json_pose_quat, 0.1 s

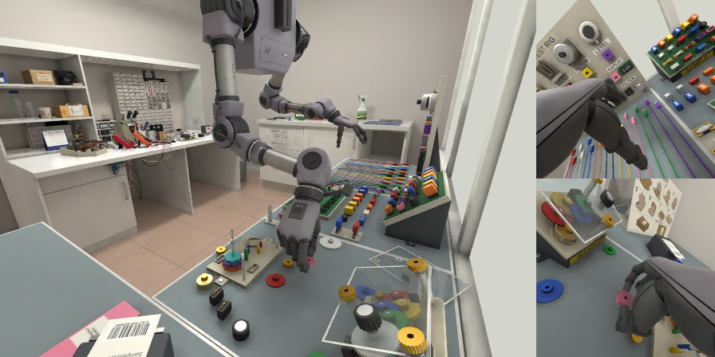R 404 -412 47, 9 0 -100, 2 -100 0, 13, tips 15 26 108, 22 64 109, 5 45 63, -12 42 56, -28 40 51. L 290 320 190, 24 0 -97, -97 0 -24, 96, tips 15 12 123, 26 -105 124, 5 -106 125, -16 -106 122, -40 -102 103. Base. Camera 576 -824 391, -52 80 -31, 84 54 -1
{"right": {"position": [0.404, -0.412, 0.047], "rotation": [0.001, -0.999, -0.010, -0.047], "gripper": 0.013, "thumb": [0.015, 0.026, 0.108], "index": [0.022, 0.064, 0.109], "middle": [0.005, 0.045, 0.063], "ring": [-0.012, 0.042, 0.056], "little": [-0.028, 0.040, 0.051]}, "left": {"position": [0.290, 0.320, 0.190], "rotation": [0.086, -0.700, 0.703, -0.085], "gripper": 0.096, "thumb": [0.015, 0.012, 0.123], "index": [0.026, -0.105, 0.124], "middle": [0.005, -0.106, 0.125], "ring": [-0.016, -0.106, 0.122], "little": [-0.040, -0.102, 0.103]}, "base": [0.000, 0.000, 0.000]}

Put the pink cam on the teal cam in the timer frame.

{"right": {"position": [0.362, -0.425, 0.071], "rotation": [0.005, -0.999, -0.018, -0.044], "gripper": 0.000, "thumb": [0.016, 0.031, 0.107], "index": [0.022, 0.059, 0.107], "middle": [0.005, 0.044, 0.064], "little": [-0.027, 0.040, 0.052]}, "left": {"position": [0.290, 0.320, 0.189]}}
